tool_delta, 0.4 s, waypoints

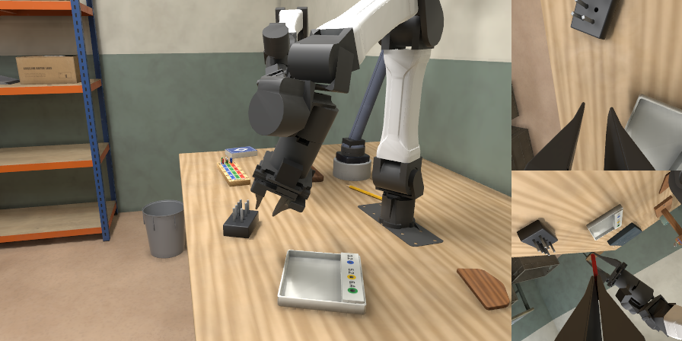R 71 171 835, 1 52 -85, 91 -35 -21, 3. L 16 246 599, -38 92 11, 92 39 -10, 26. Camera 342, 0 30 95, 100 1 0

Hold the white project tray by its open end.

R512541514510522459497 L439529512458514502500
